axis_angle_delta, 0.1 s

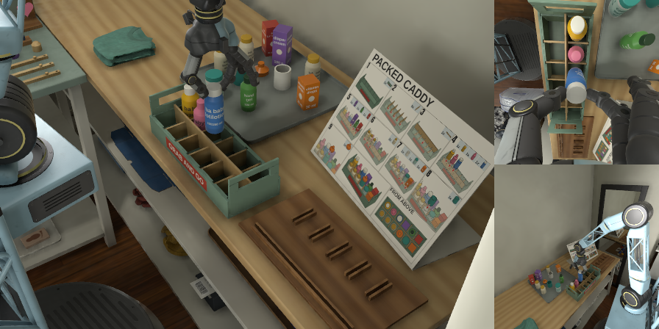R 524 -88 998, 1 -1 -100, 98 -19 1, 30, tips 0 -28 175, 30 98 175, 0 25 177, -30 95 176. Base. Camera -224 -967 1778, 52 53 -67, 72 -70 0

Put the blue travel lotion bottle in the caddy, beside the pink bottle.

position: -0.2 0.0 -1.7; rotation: 0.01 -0.94 0.33 1.4; gripper: 1.5; thumb: 0.0 2.3 -0.9; index: 0.0 0.1 0.0; middle: 0.0 -3.6 -1.6; ring: 0.0 0.0 0.0
base: 0.0 0.0 0.0
